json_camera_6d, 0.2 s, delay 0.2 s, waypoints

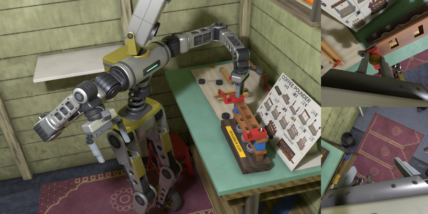R -152 137 1131, 39 88 28, -62 48 -62, 110. L 391 -69 1704, 7 82 56, -56 50 -66, 30. Base. Camera 1162, -7 -82 -57
{"right": {"position": [-0.152, 0.137, 1.131], "rotation": [0.679, -0.069, -0.731, -0.621, 0.477, -0.622], "gripper": 0.110}, "left": {"position": [0.391, -0.069, 1.704], "rotation": [0.828, 0.263, -0.495, -0.556, 0.503, -0.662], "gripper": 0.030}, "base": [0.000, 0.000, 0.000]}

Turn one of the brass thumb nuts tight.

{"right": {"position": [-0.152, 0.137, 1.131], "rotation": [0.684, -0.056, -0.727, -0.622, 0.475, -0.622], "gripper": 0.110}, "left": {"position": [0.391, -0.069, 1.704], "rotation": [0.091, 0.556, -0.826, -0.993, 0.113, -0.033], "gripper": 0.027}, "base": [0.000, 0.000, 0.000]}
